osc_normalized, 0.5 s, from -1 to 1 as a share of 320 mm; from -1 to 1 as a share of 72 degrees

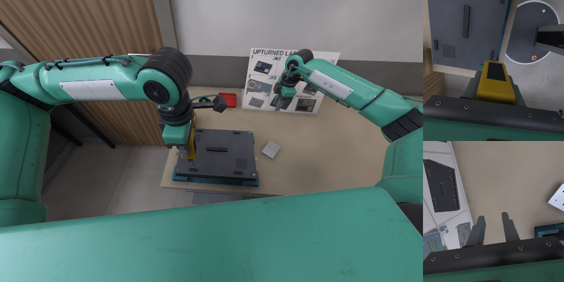R 626 -384 100, 1 0 -100, -99 17 -1, 31. L 349 38 232, -1 -2 -100, -99 16 0, 42. Base. Camera 127 -9 573, 56 -6 -83, -10 -99 0

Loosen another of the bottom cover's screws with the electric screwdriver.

[0.000, 0.001, 0.001, 0.000, 0.000, 0.000, 0.43, 0.033, 0.178, -0.002, 0.000, 0.000, 0.000, 0.43, 0.000, 0.000, 0.000]
